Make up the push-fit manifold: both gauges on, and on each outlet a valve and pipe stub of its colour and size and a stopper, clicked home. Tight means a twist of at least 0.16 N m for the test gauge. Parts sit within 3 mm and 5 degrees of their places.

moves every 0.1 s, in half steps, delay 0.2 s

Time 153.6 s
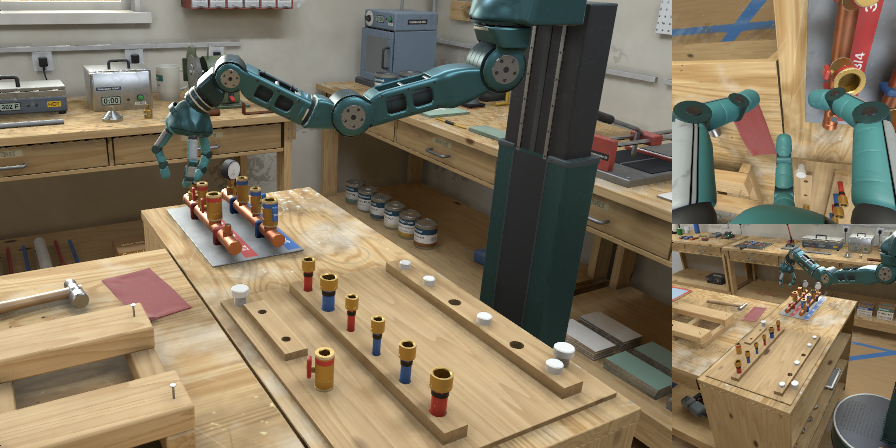C522 R424608578483598491598516493057t500463652i532518652m468518652e511576596

R513494395502472514500
R516496399502474514500
R517498405500476514500
R517500419500480512500
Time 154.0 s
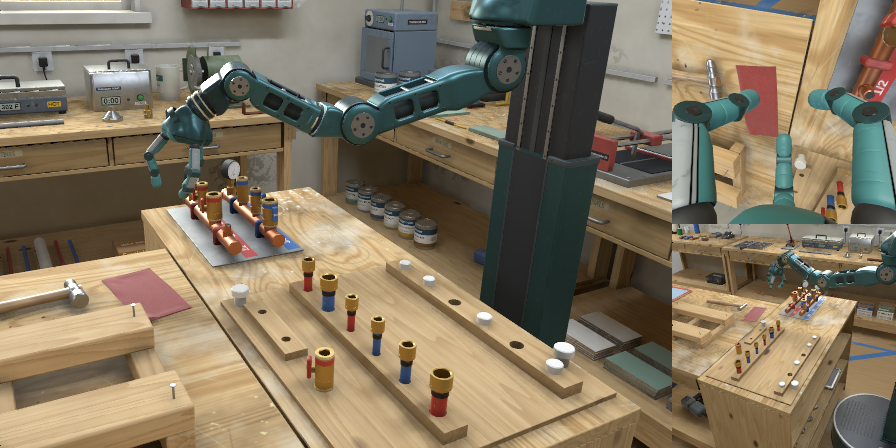C522 R425607556475596489596526513057t500463652i532518652m468518652e515578586

R515502435499484510500
R512504458501488506500
R507506475
R503504490500496502500
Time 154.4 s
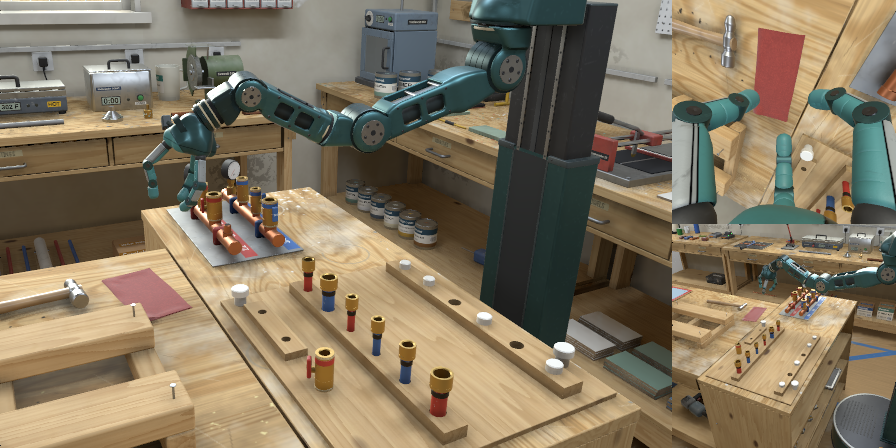C522 R429606539469594486590534527057t500463652i532518652m468518652e519580579

hold
R500500500498500500500
hold
hold
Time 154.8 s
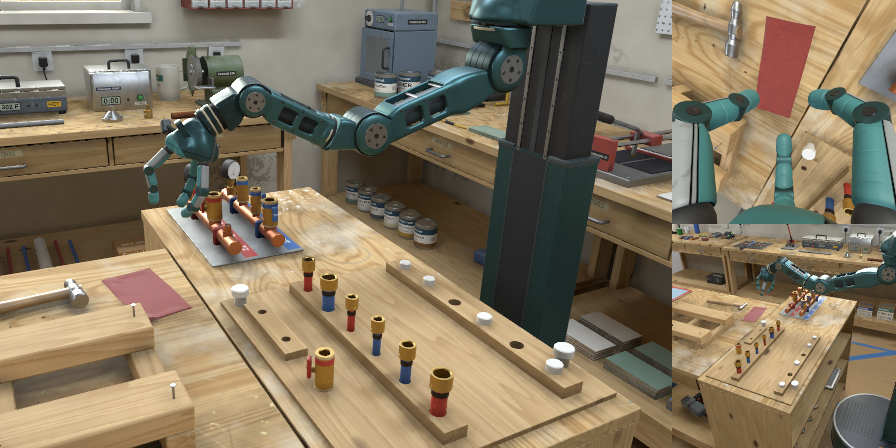C522 R430607536468593485588536530057t500463652i532518652m468518652e520581578

hold
hold
B500500503
B500500513
B500500528
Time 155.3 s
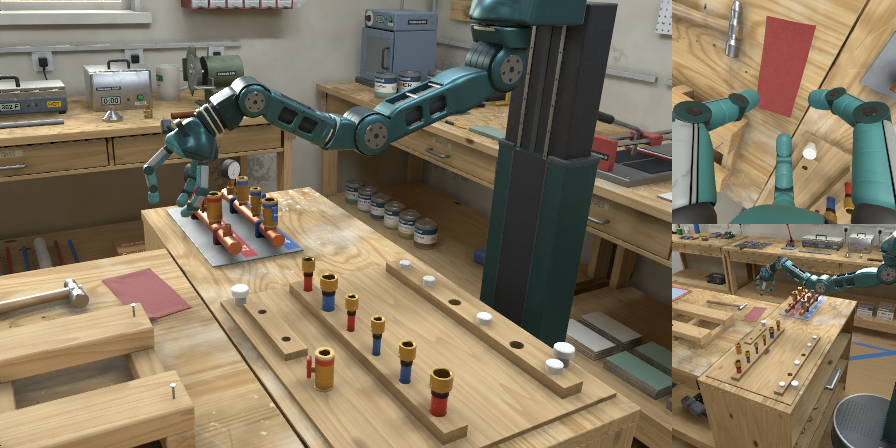C522 R430607536468593484589536529057t500463652i532518652m468518652e520581578

R502500498 B500500544
R503500495 B500500556
R503500495 B500500565
R503500495 B500500572
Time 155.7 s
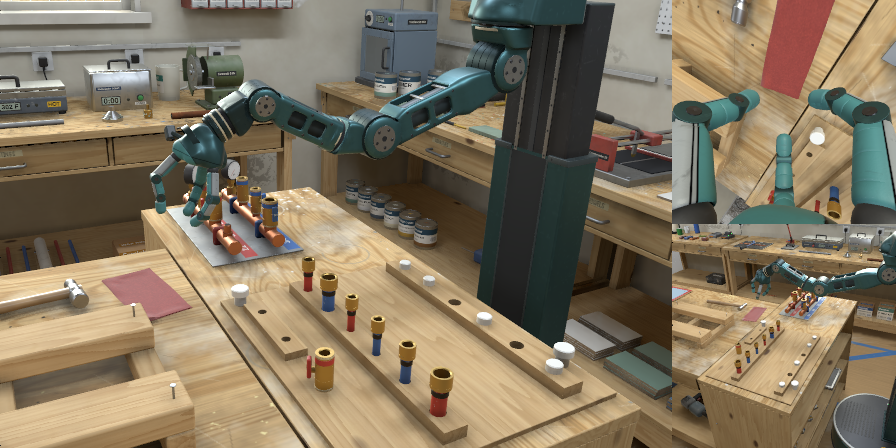C522 R438607520469593481586536537057t500463652i532518652m468518652e523581572

B500500577
B500500578
B500500576
B500500571
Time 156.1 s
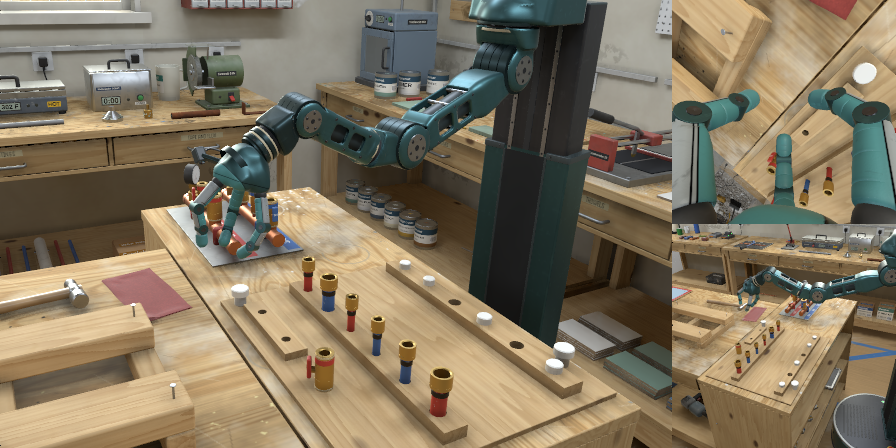C522 R464607486474593475576536554057t500463652i532518652m468518652e535581556

B500500563
B500500551
R496498503 B500500538
B500500524
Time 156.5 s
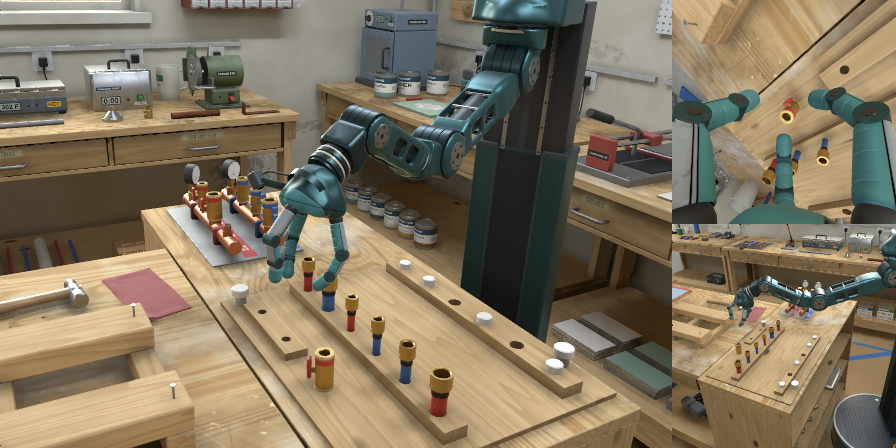C522 R493607461479593471564536568057t500463652i532518652m468518652e551581542

R496500503
R496500503
R496500503
hold
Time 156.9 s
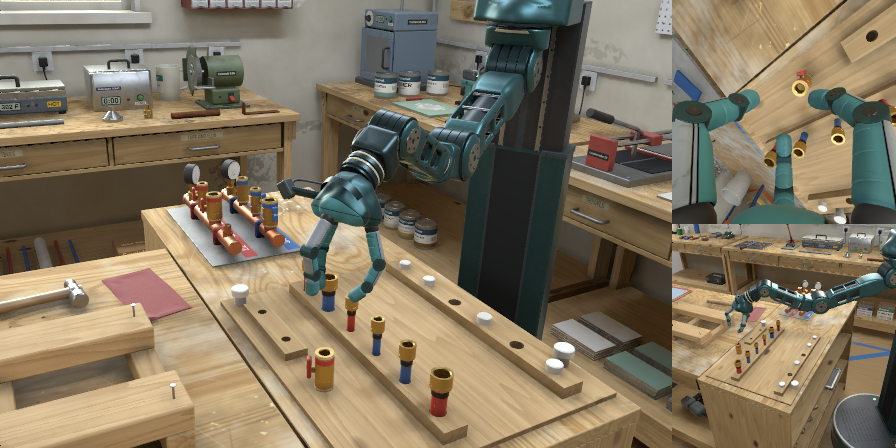C522 R503607454481593470560536572057t500463652i532518652m468518652e557581538

hold
hold
R502512500
R502528498
R504546497
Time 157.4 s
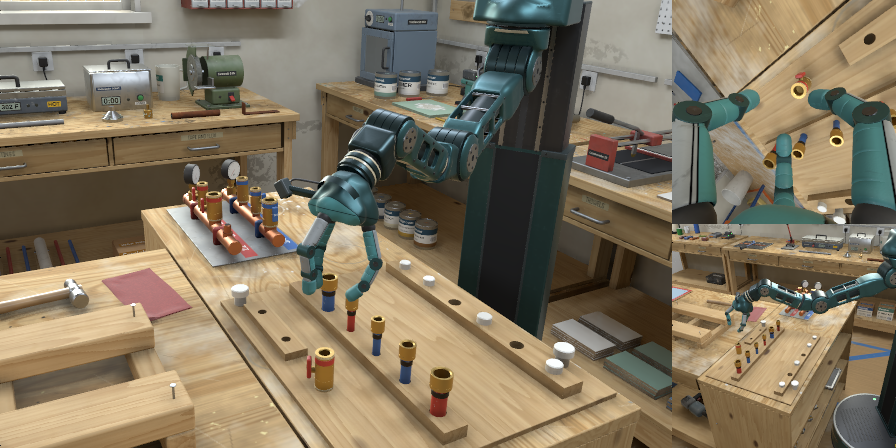C522 R502607455481593470560536571057t500463652i532518652m468518652e557581538

R504556497
R506558499
R506550499500498500500
R504536499
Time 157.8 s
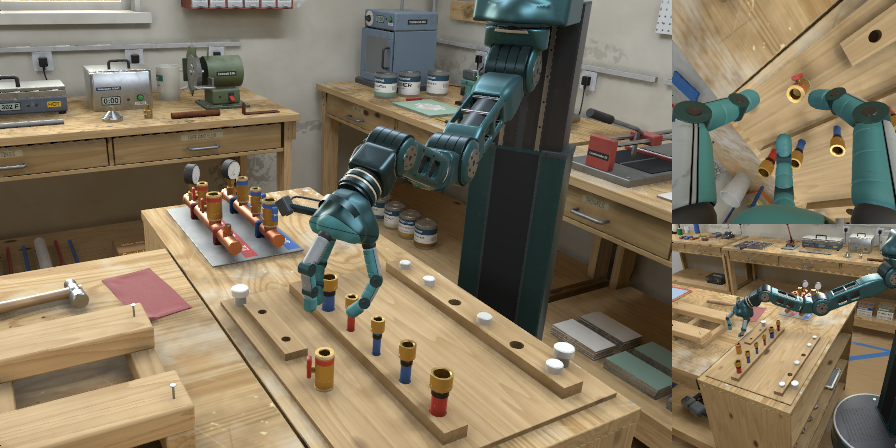C522 R503615454481593470560535572057t500463652i532518652m468518652e558584539

R500524500
R500512502
hold
hold
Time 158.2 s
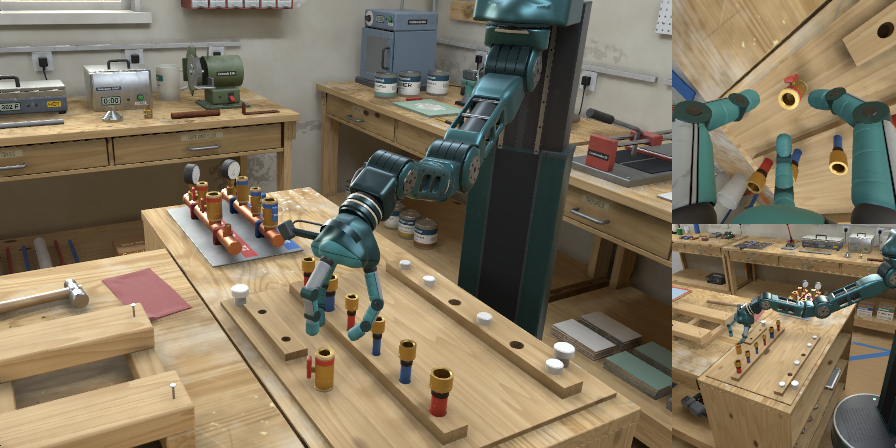C522 R503623454481593470559535572057t500463652i532518652m468518652e559587540

hold
R497516496t500505500i496497500m504498500
R495534493
R495546493t500505500m504498500
